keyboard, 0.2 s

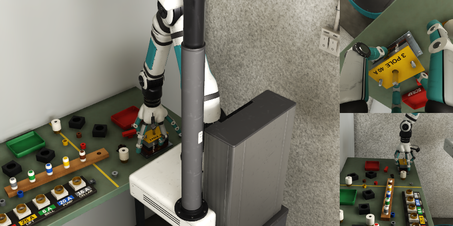R -75 1198 1566, 0 100 0, -62 0 78, 65, tips 0 -41 146, 89 -29 145, 23 32 146, -24 33 146, -93 -30 144. Base. Camera 1250, -1 57 82, 100 1 0

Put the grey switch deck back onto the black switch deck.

> z21 thumb 0 -7 0 index 16 -6 -10 middle 4 7 0 ring -4 7 0 little -14 -5 -9
